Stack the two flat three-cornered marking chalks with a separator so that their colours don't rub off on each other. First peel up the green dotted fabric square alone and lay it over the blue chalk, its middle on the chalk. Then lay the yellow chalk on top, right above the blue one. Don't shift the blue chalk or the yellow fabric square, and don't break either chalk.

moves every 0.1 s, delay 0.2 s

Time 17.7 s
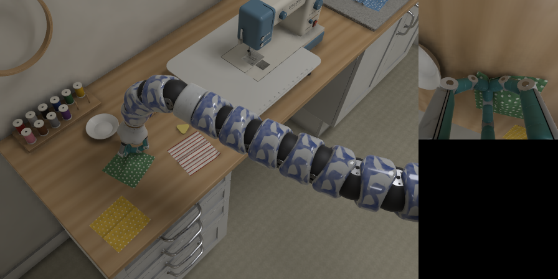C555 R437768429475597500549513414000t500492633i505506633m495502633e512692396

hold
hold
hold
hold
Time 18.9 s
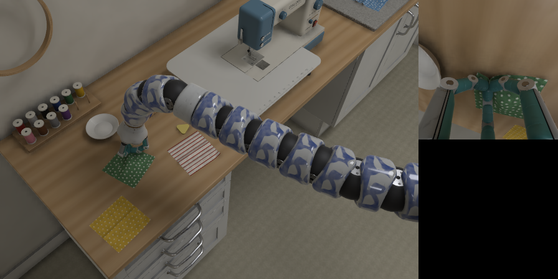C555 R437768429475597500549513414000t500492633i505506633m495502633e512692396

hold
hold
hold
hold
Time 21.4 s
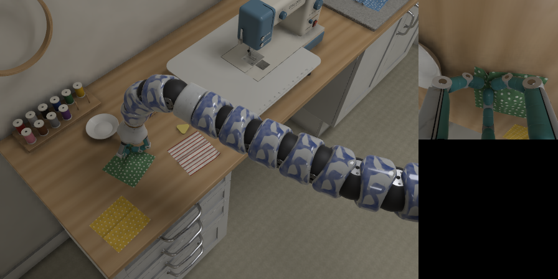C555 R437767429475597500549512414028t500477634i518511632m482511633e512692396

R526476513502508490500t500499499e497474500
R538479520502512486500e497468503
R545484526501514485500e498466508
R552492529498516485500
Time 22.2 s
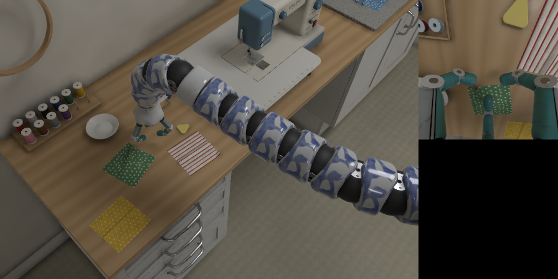C555 R457757439494600503532504405042t500471633i525515633m475515633e515683399

R549516526499514498500e529524515
R535514517500510499500
R519506509
hold
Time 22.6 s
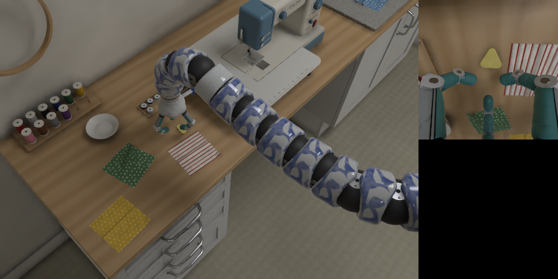C555 R475761448499600500515500401042t500471633i525515633m475515633e524691404

R501499499500500499500
hold
hold
hold
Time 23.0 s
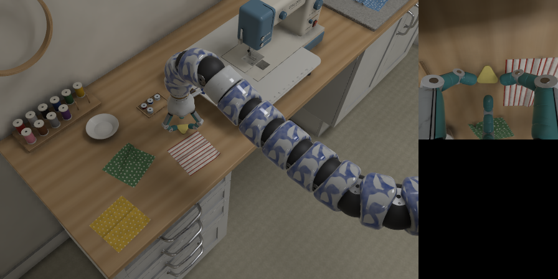C555 R480763451499600500510500401042t500471633i525515633m475515633e528694405

R500500499
R501502499e497494497
R501505500e497491496
R500505499e495489495
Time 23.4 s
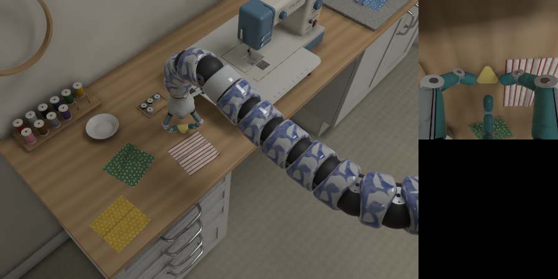C555 R480763451500600500511500401042t500471633i525515633m475515633e527693405

R501506500e496490497
R501505499e494490497
R501506500e495489498
R501506500e495489499
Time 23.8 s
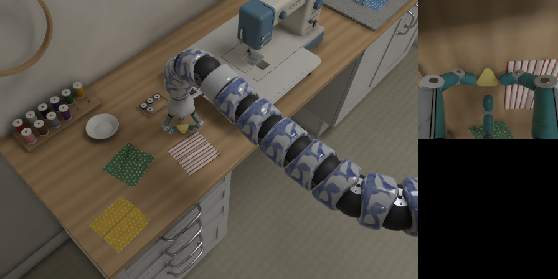C555 R480765451500600500511500401042t500471633i525515633m475515633e526690404

R501505499e496490499
R500504499
R500506498
R501506499
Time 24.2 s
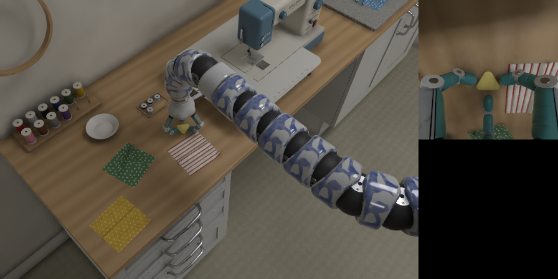C555 R480767451500600500510500401042t500471633i525515633m475515633e524687403

R501506499
R501506499
R500506499
R500499499
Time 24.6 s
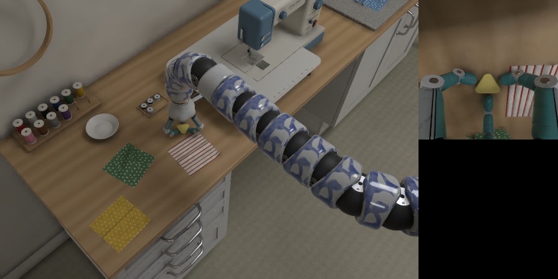C555 R480770451500600500511500401042t500471633i525515632m475515633e524687403

hold
hold
R501499499
Rm499500500
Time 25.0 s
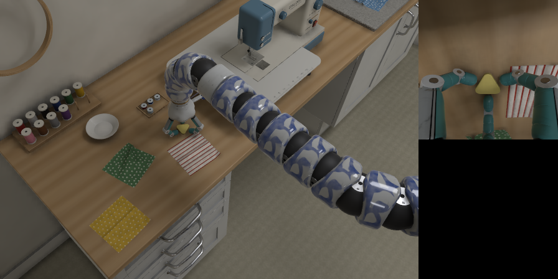C555 R480770451500600500511500401042t500471633i525515632m475515632e524687403

hold
Rt500505500i497498500m503498500
Rt500506500i496498500m504497500
Ri496498500
Rt500503500i496498500m504498500
Rt500503500i496497500m504498500
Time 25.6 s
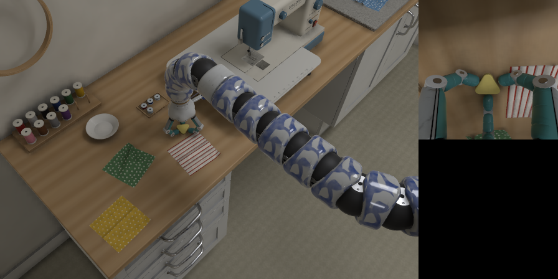C555 R480770451500600500511500401035t500476633i523513632m478513632e524687403

R500500499i496497500m504498500
Rt500498500i499499500m500499500
Rt500500498i498499498m503498498
R501500499t500503498i495497497m505497497
Rt500504498
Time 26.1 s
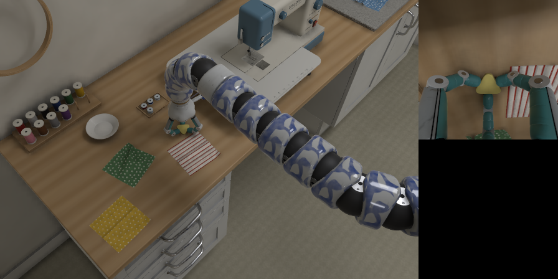C555 R480770451500600500511500401030t500476632i520511633m480511633e524687403

Rm505497498
Ri495498498
R500500499
hold
hold
R500499499
hold
hold
R501500499
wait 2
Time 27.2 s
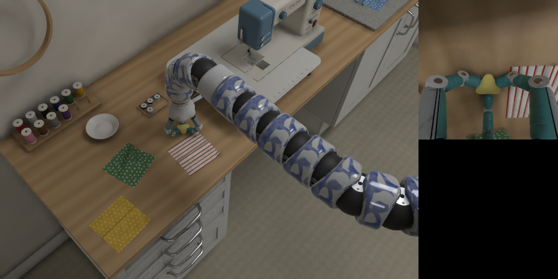C555 R480770451500600500511500401028t500478632i519511632m481510632e524687403

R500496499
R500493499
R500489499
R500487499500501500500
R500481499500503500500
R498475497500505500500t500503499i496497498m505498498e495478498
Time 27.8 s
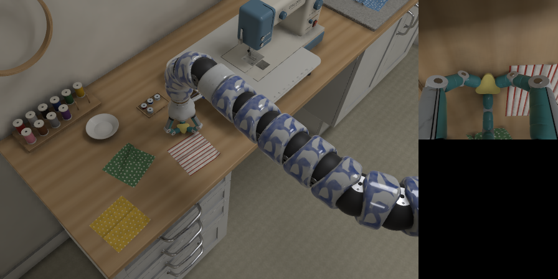C555 R480769451500600500511500401028t500478632i519511632m481510632e524687403

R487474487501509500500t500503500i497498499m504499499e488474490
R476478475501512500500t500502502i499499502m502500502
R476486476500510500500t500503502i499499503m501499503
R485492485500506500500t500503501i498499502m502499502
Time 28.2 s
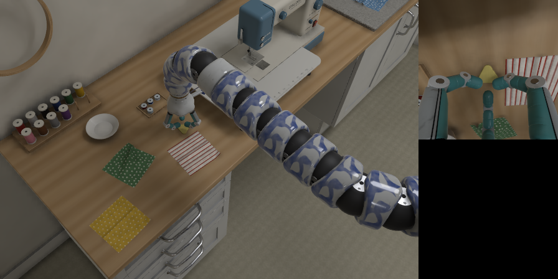C555 R479762450500600500506500400017t500481631i514508630m487508630e523681402

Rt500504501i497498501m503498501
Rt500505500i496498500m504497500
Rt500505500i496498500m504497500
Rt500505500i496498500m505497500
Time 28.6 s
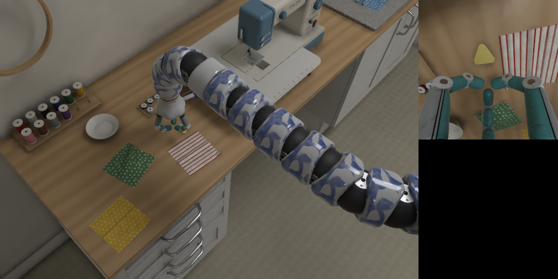C555 R473759445500600500497500400012t500485633i512507632m489507633e519678398

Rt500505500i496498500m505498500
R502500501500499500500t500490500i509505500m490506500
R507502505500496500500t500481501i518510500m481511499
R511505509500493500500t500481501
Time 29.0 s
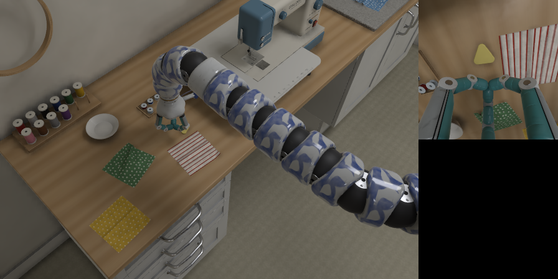C555 R473758445500600500496500400001t500491633i508504633m493504633e519677398

R514507511500491500500m489506500
R514508512500491500500t500496500
R513509511500493500500t500499499i501501500
R511511509500495500500
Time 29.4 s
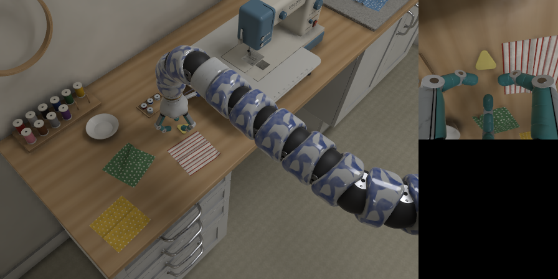C555 R475760447500600500503500400040t500472634i524514633m476514632e521679400

R508513506
R506512503
R503508501
hold
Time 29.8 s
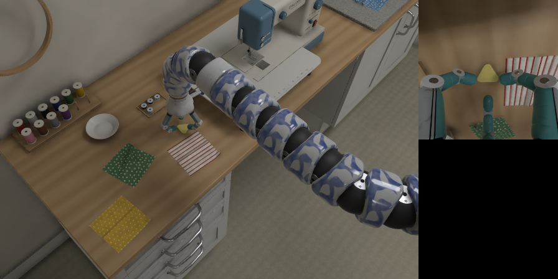C555 R479764451500600500510500400042t500471633i525515633m475514633e524682403

R501501499
hold
hold
hold
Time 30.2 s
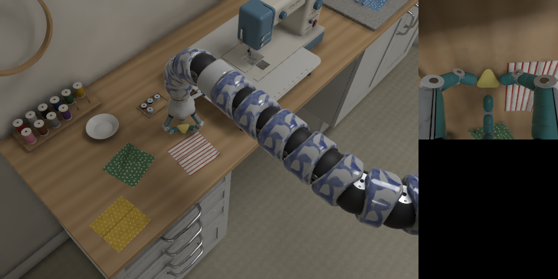C555 R480766451500600500510500400042t500471633i525515633m475514633e524683403

R501501499
R501503499
R501505499500499501500
R500505499
R500506499
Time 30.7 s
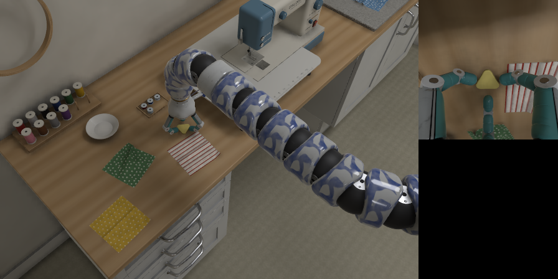C555 R480767451500600500510500400042t500471633i525515633m475514633e524683403

R500506499
R501506499
R501506499
R501506499
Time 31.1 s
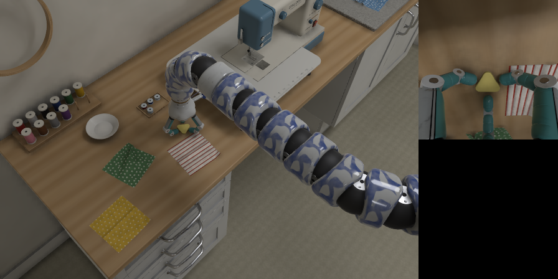C555 R480769451499600500511500401042t500471633i525515633m475514633e524685403

R500507499
R500499499
hold
hold
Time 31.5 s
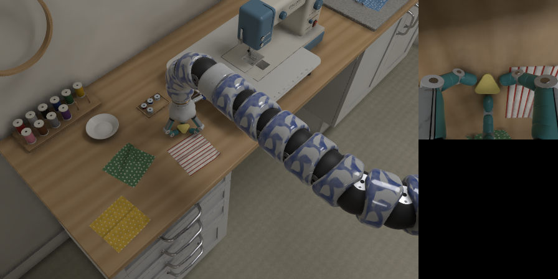C555 R480770451499600500511500401042t500471632i525515632m475515632e524685403

hold
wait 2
Rt500506500i496498500m504498500
hold
R501500499t500505500i496498500m504498500
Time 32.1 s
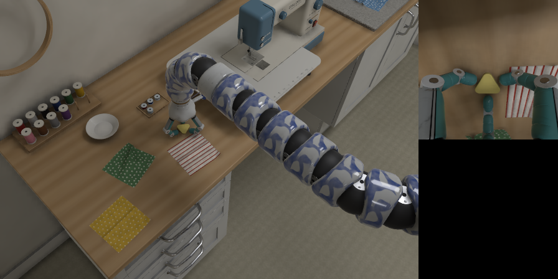C555 R480770451499600500511500401042t500471633i525514633m475515633e524685403

Rt500503500i496497500m504497500
R501501499i496498500m504497500
Rt500503500i496498500m504498500
Rt500499499i499499499m501500499
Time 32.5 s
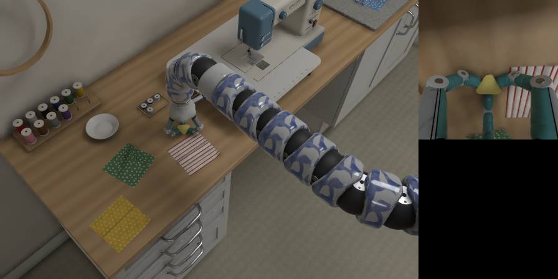C555 R480770451499600500511500401029t500477633i520511633m480511633e524685403

Rt500501499i496498498m504498498
Rt500502498i495497497m506497497
R500500500m505497497
Rt500503499i495497498m505497498
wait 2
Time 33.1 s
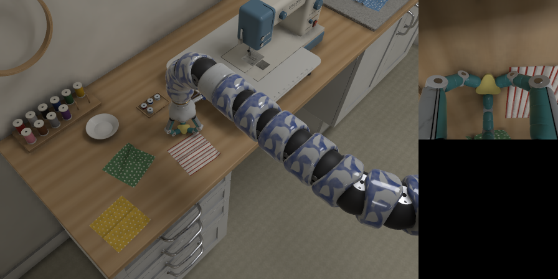C555 R480770451499600500511500401028t500478632i519511632m481510632e524685403

R501497499
R501494499
R500490499
R500488499
R500487499
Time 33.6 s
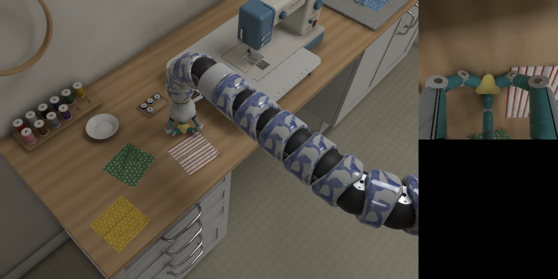C555 R480770451499600500511500401028t500478632i519510632m481510632e524685403

R501487499
hold
hold
hold
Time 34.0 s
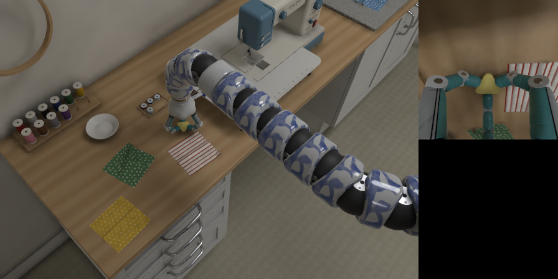C555 R480766451499600500511500401028t500477632i519510632m481510632e524683402

R500498499
hold
hold
hold
R492494491501504500500
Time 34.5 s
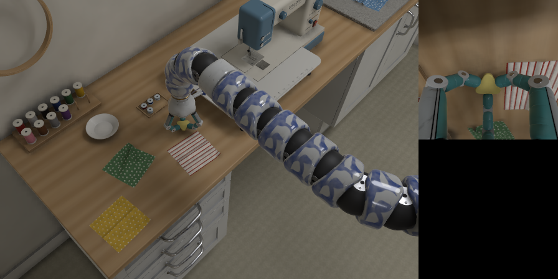C555 R480765451499600500511500401028t500477632i519510632m481510632e524683402

R483490482501507499500
R471488472501512499500
R465489466500515499500
R460491463500517500500
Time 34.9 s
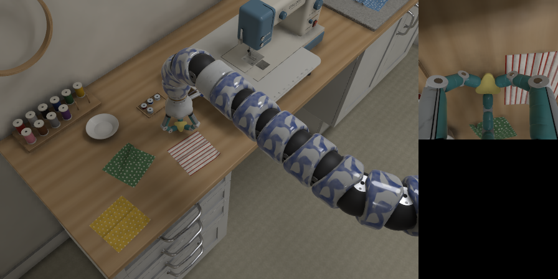C555 R476763447500600501504500400028t500477632i519510632m481510632e521681400

R459492461500517501500
R459495460500518502500
R460497460500518503500
R461500460500518504500
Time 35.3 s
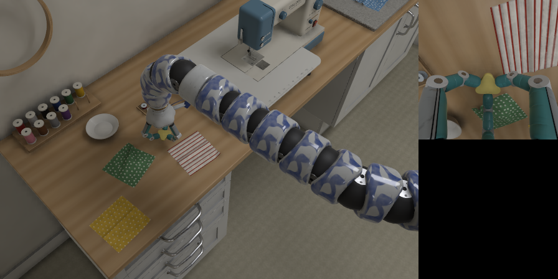C555 R463760437500600501487501401028t500477632i519510632m481510632e515678396

R460501460501517505500
R462503462501516506500
R465505465501514506500
R472509472501510506500
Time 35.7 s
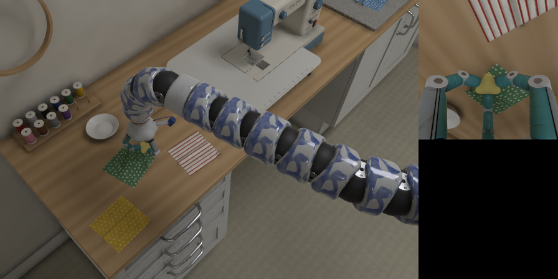C555 R449760424497600502467501406028t500477632i519510632m481510632e509677390

R480512479501505505500
R488510487
hold
R498500498
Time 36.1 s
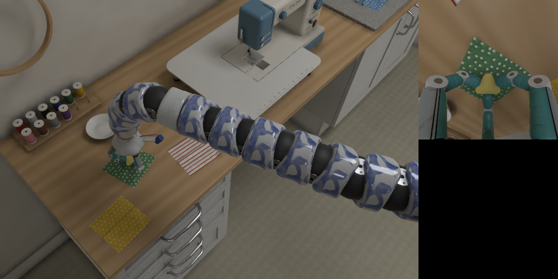C555 R440764416492600504457500410028t500477632i519510632m481510632e505680385

hold
R500498499500500501500
hold
hold
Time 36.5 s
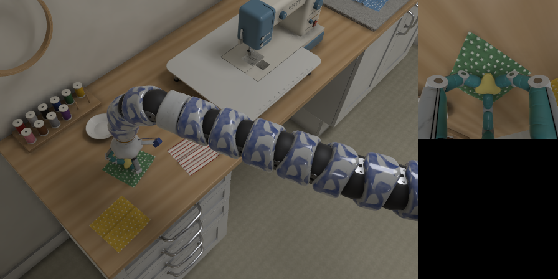C555 R439765415491599504457500410028t500477632i519510632m481510632e505681384

hold
R502500499
R502501499
R502503499
R501503499
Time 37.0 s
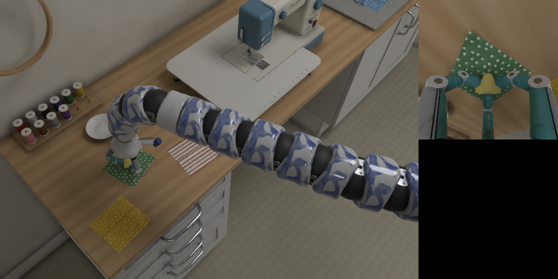C555 R439765415490599504457499410028t500477632i519510632m481510632e505681384

R501504499
R502503499
R502503500
R502503499
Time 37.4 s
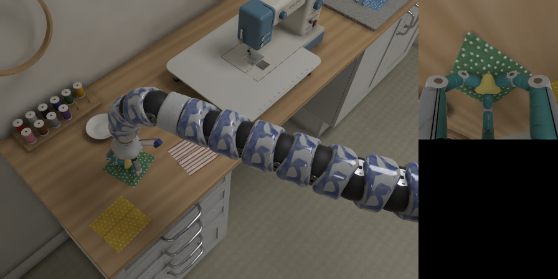C555 R439766415490599504457500410028t500477632i519510632m481510632e505682384

R502503499
hold
hold
R501499499
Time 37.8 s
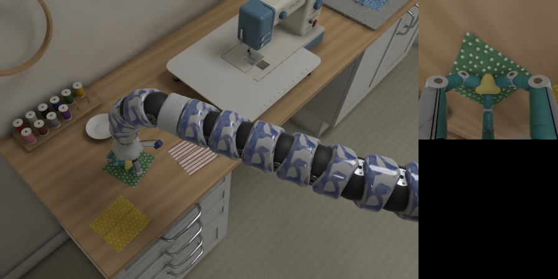C555 R439768415490599504457500410028t500477632i519510632m481510632e505683384

Ri495496497m505496497
hold
Rt500502499i497497498m504497498
Rt500501499i499500499m501500499
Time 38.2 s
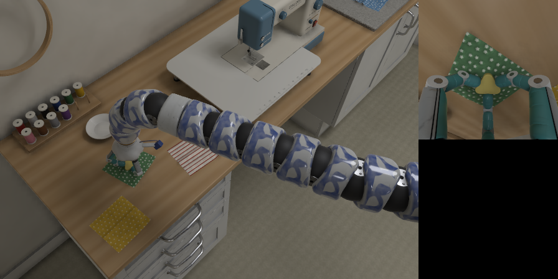C555 R439768415490599504457500410028t500477632i519510632m481510632e505683384

Rt500499500i501501500m499501500
Rt500497500i503502500m497502500
Rt500496500i503502500m497502500
Ri503502500m497502500
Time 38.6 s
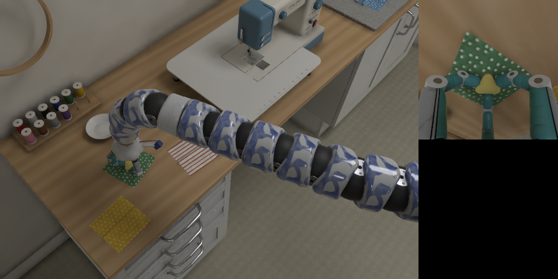C555 R439768415490599504457500410029t500477632i520510632m480510633e505683384

Ri502502500m498502500
hold
R501498499
R501492499
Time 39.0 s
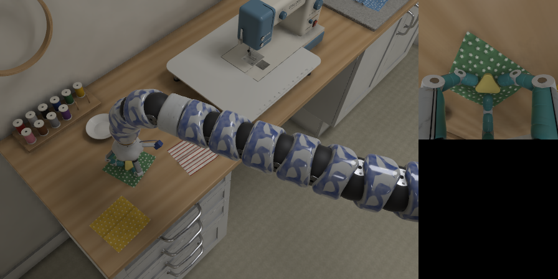C555 R439768415490599504457500410038t500473632i523513632m477513632e505683384

R502485499
R506476497500500499500e503494492
R511468495500500498500e505495488
R518459493499500496500e506495489
R523452491498500494500
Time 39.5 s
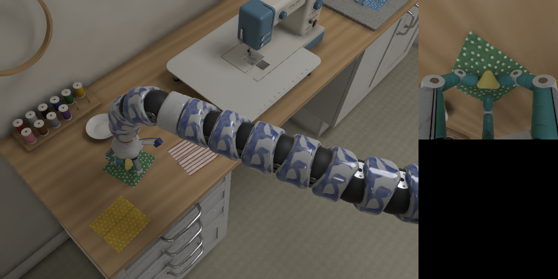C555 R439764415490599504457499410038t500473632i523513632m476513632e505681383

R528449490497500492500
R527451490497500492500
R520464493498500494500
R511480495
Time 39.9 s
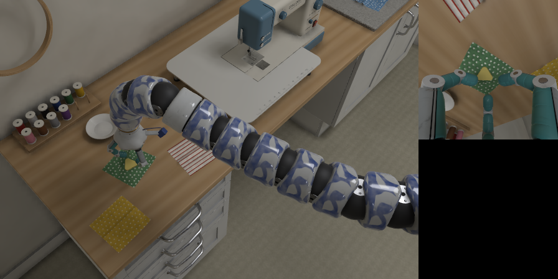C555 R447747412496600502457500410038t500473632i523513632m476513632e509679379

hold
hold
hold
hold
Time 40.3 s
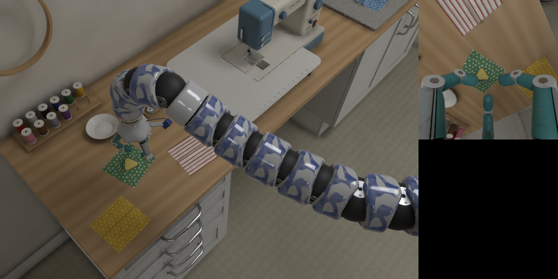C555 R451740410499600501457500410038t500473632i523513632m476513632e509677379

hold
hold
hold
hold
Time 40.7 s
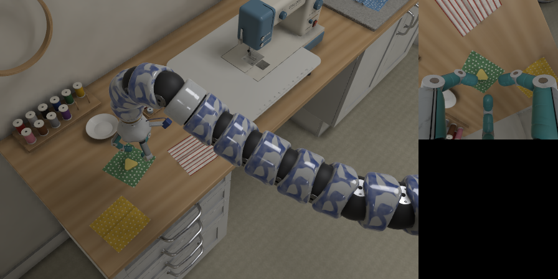C555 R451740410500600500457500410038t500473632i523513632m476513632e508676379

hold
hold
hold
hold
